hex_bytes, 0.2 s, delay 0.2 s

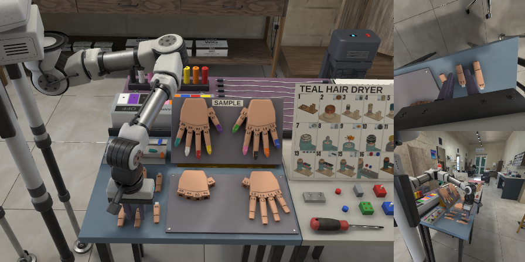R -150 760 564, 2 100 1, -100 2 5, 25. Base. Camera 1665, 1 64 77, 100 -2 0

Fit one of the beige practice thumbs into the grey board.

7F47FC895800800800C5A800800800
